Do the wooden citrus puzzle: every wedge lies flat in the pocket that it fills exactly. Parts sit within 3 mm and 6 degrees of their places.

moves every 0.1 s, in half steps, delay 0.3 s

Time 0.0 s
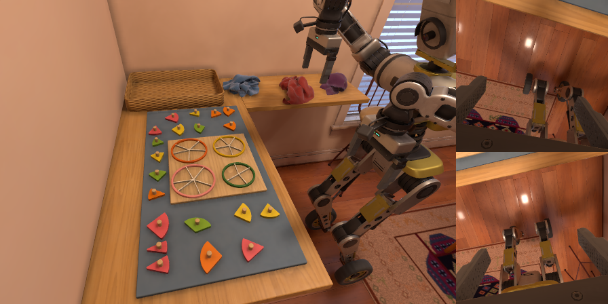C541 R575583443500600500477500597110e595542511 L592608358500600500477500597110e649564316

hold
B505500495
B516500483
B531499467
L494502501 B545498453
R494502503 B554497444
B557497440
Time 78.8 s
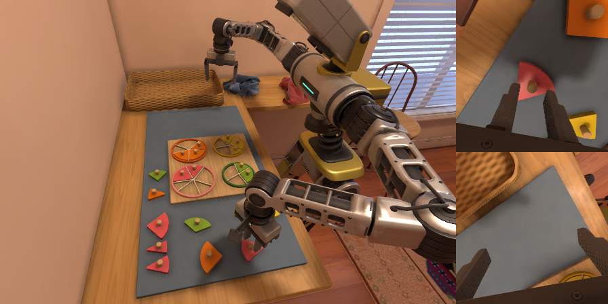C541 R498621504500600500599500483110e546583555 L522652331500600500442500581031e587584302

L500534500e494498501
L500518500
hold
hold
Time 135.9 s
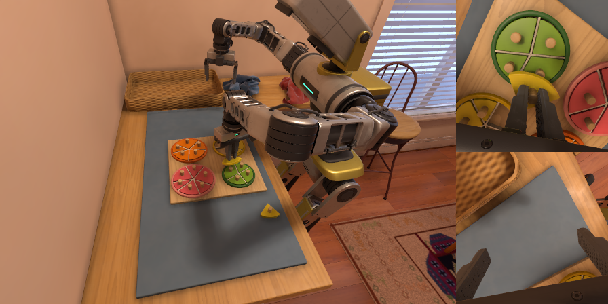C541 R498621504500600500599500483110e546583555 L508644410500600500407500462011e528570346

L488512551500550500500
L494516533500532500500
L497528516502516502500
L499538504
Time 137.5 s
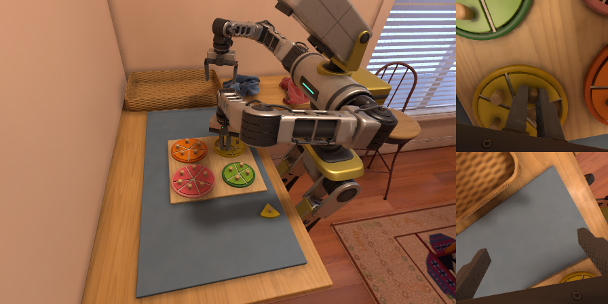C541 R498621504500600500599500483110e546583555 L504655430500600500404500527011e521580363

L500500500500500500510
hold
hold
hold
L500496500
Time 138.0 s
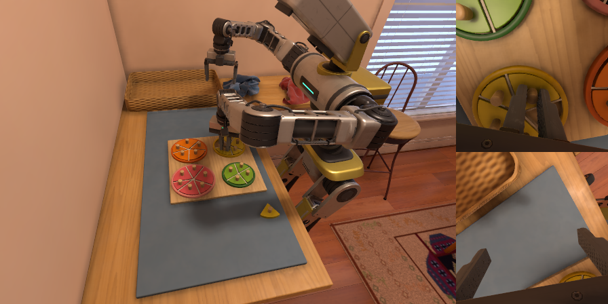C541 R498621504500600500599500483110e546583555 L504655430500600500404500527021e521580362

L500478500
L500458498e505468495
L507460487e507470485
L514474472500498500509
L524486448500494500500
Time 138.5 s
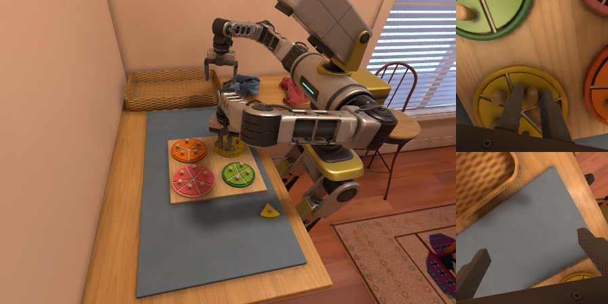C541 R498621504500600500599500483110e546583555 L504653430500600500404500527021e521579362

L536490428500492500500
L546496411500490500500
L549498404500490498500
L550500400500490498500
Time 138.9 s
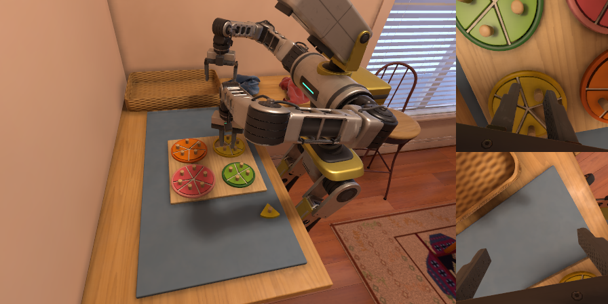C541 R498621504500600500599500483110e546583555 L507647423500600500403500526030e524574355

L552500398498490500500e567488405
L552500398498488500500
L550500400498488500500
L550502398498490500500
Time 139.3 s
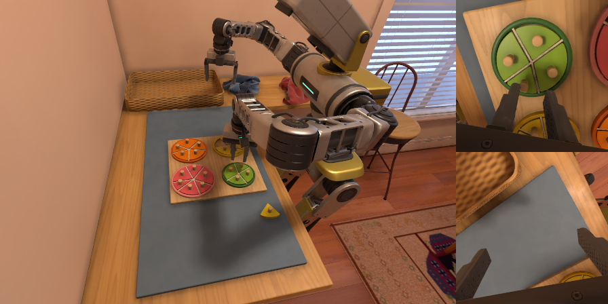C541 R498621504500600500599500483110e546583555 L517646403500600501402500518030e534572335

L550502400498490500500
L547506407500490498500
L540514418500492500500e607522454
L530524441498494500500
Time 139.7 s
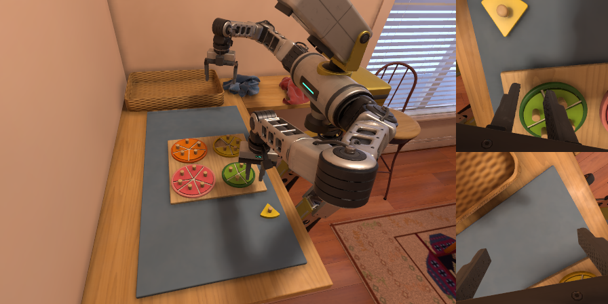C541 R498621504500600500599500483110e546583555 L529646381499600500401499510030e553573315

L519528463
L510520482
hold
hold
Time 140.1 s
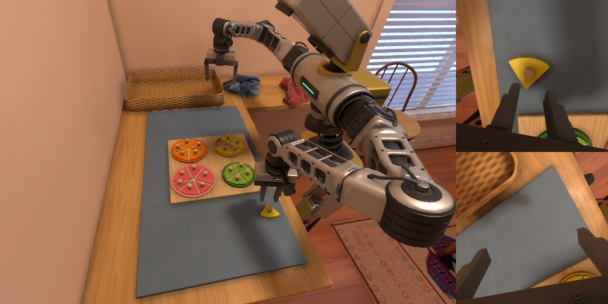C541 R498621504500600500599500483110e546583555 L538649364499600501400499504030e576578304

L500500500500498500500
hold
L500504500
L500522500
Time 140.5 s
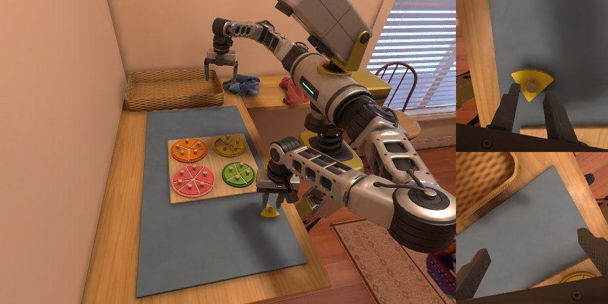C541 R498621504500600500599500483110e546583555 L539652362500600500400500504030e578579304

L500538500
L500532500
L498516500
L500506500
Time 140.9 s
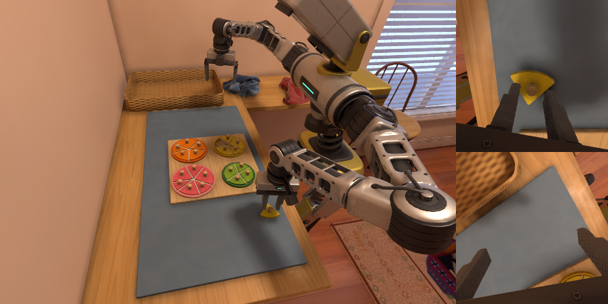C541 R498621504500600500599500483110e546583555 L539655361500600500400500503030e578580304

L500502500
hold
L500500500500500500469
hold
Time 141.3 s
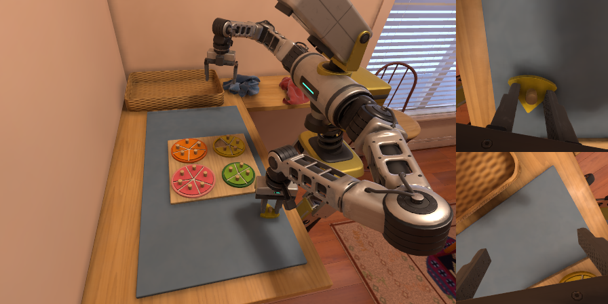C541 R498621504500600500599500483110e546583555 L539658361500600500400500503030e577582304

hold
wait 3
L500478500
L498456502500502500500
L493446513500508500500
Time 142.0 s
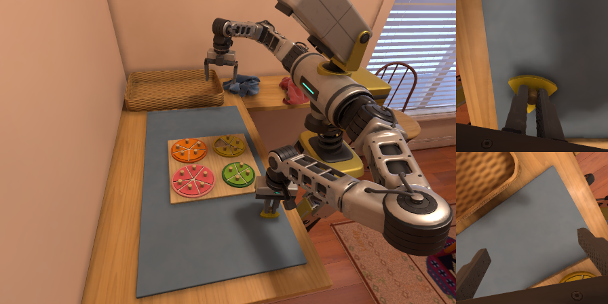C541 R498621504500600500599500483110e546583555 L539658361500600500400500503011e577582304

L486448528500520500500
L474460550500536500500e434464526
L464476570500550498500e401458546
L455488587500562500500e386470561
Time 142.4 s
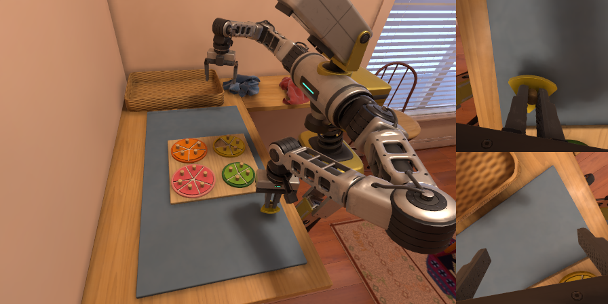C541 R498621504500600500599500483110e546583555 L538649363500600500400500507011e575578305

L452496599500568500500e387480570
L452498603500570500500
L450498602502570500500
L450500600502570500500
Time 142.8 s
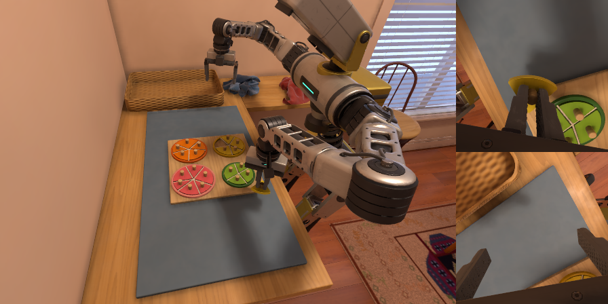C541 R498621504500600500599500483110e546583555 L531645377500600500408500540011e558572313

L450502600502570500500
L450500600502570502500e439508596
L450500600502570502500e449508596
L450500600502572500500e457514596
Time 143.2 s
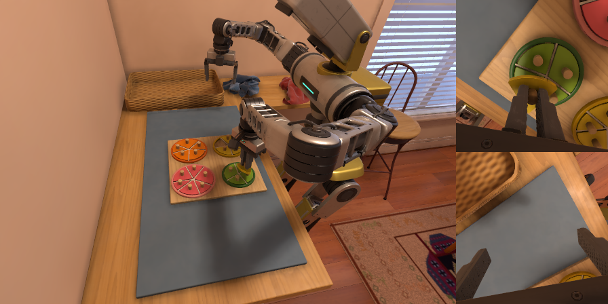C541 R498621504500600500599500483110e546583555 L520644399501600500441501581011e537571331

L449500596500570500500e465520595
L452502590500564502500e474520591
L458508579502556502500e482520582
L469512557502542502500
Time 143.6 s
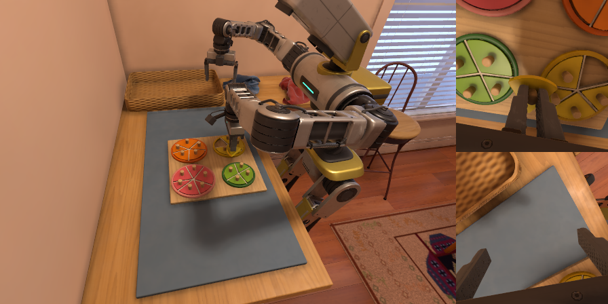C541 R498621504500600500599500483110e546583555 L509644421501600500491500600011e525573352

L479518535500528502500
L489530516
L495538503500504500500
L498526498
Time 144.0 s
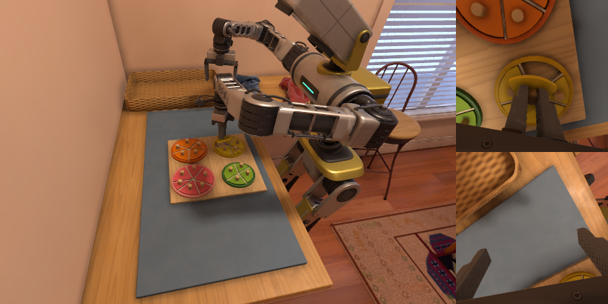C541 R498621504500600500599500483110e546583555 L501646438500600500532500595011e521577370

hold
hold
hold
L500504500
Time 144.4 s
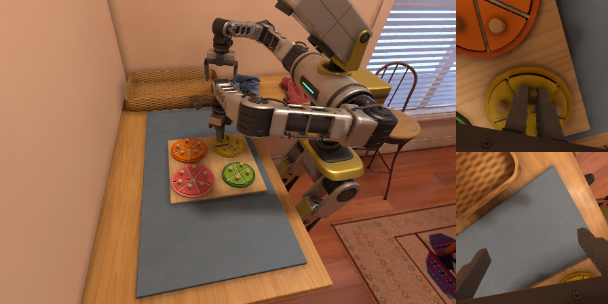C541 R498621504500600500599500483110e546583555 L499652440500600500538500593011e520581373

L500510500
L500516500
L500516500
L500512500
hold
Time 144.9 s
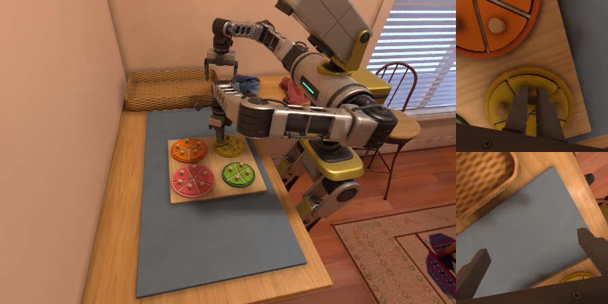C541 R498621504500600500599500483110e546583555 L499653440500600500538500593011e520582373

hold
hold
L500500500502500500510
hold
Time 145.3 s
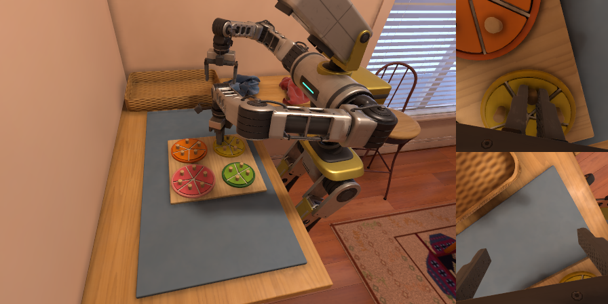C541 R498621504500600500599500483110e546583555 L499655440500600500538500593012e520583373

hold
hold
L500486500
L500462500
L502454492498498500500
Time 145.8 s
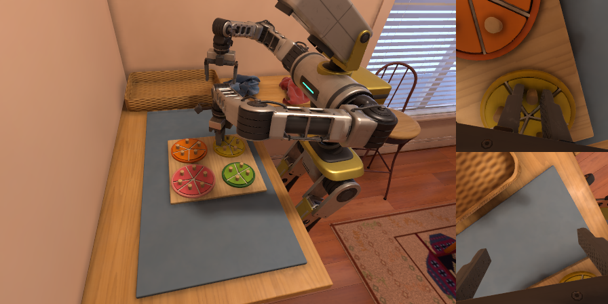C541 R498621504500600500599500483110e546583555 L499655440500600501538499593022e520583373

L504466478498496500500
L511472455500492500540
L516464428502486500540
L520456406500482500540
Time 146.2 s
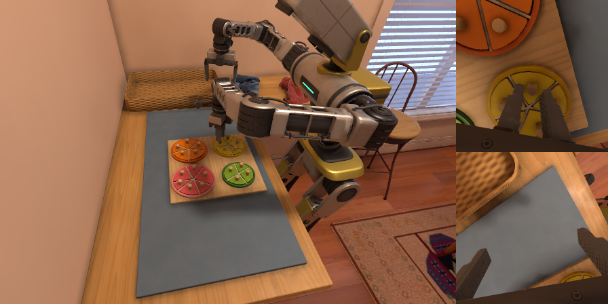C541 R498621504500600500599500483110e546583555 L499649440500600500537500593022e520580372

L523452394498480500540
L524452388498478498539e547464395
L524456385500478498500e559468393
L525460383500478500500
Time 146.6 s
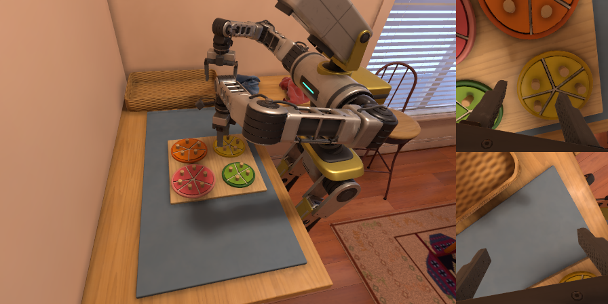C541 R498621504500600500599500483110e546583555 L503641425500600501528499596071e523574357

L526462385498478500500
L526466385498478498500
L524470385498478498500
L525474383498478500500e592502426
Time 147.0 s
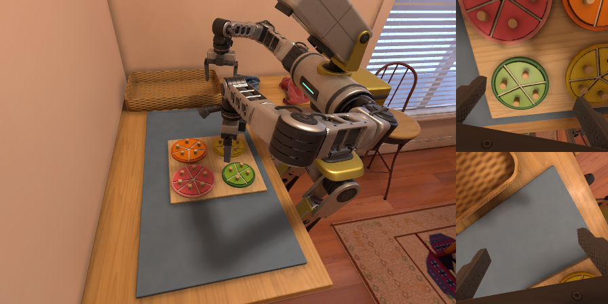C541 R498621504500600500599500483110e546583555 L508632401499600501512499599110e536568334

L524478385500478500500e596506435
L524482385500478498500
L524486385498478498500
L523490390498478500500
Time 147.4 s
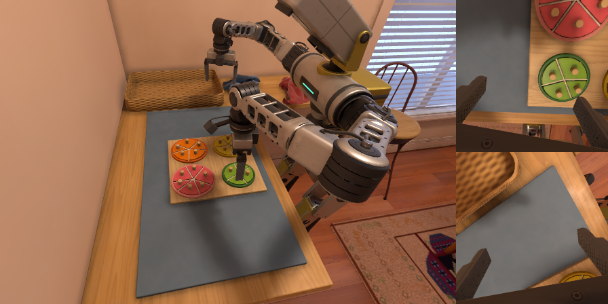C541 R498621504500600500599500483110e546583555 L513625376499600500496500600110e555568316

L522494398498480500500
L516496418498484500500
L511498443498490500500
L506500469498494500500
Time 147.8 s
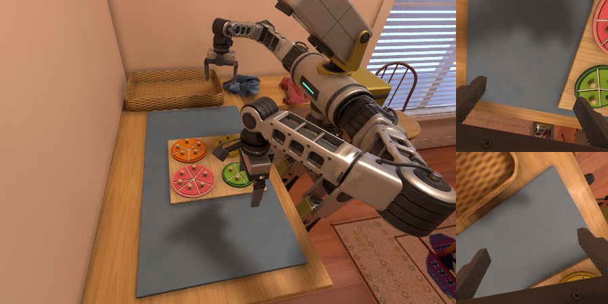C541 R498621504500600500599500483110e546583555 L519622351500600501479499598110e575573305

hold
hold
hold
hold
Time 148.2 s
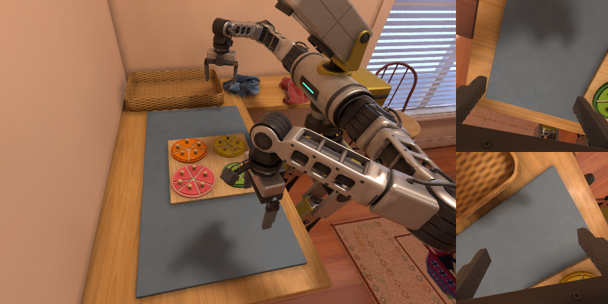C541 R498621504500600500599500483110e546583555 L522621338500600500471500596110e584577303

hold
hold
hold
hold
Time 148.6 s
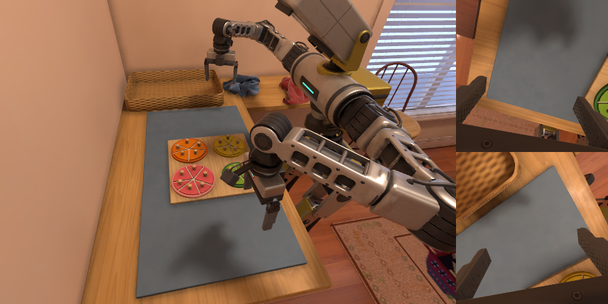C541 R498621504500600500599500483110e546583555 L522621338500600500471500596110e584577303

hold
hold
hold
hold
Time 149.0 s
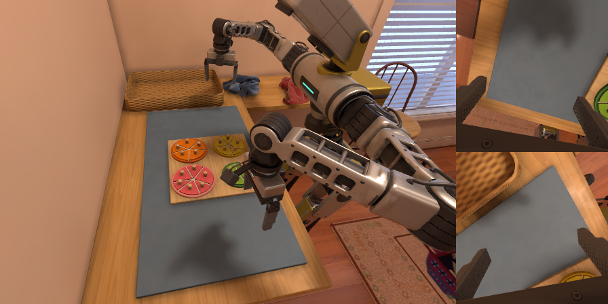C541 R498621504500600500599500483110e546583555 L522621338500600500471500596110e584577303

hold
hold
hold
hold
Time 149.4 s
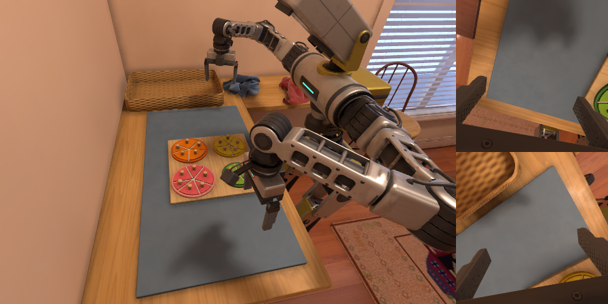C541 R498621504500600500599500483110e546583555 L522621338500600500471500596110e584577303

done
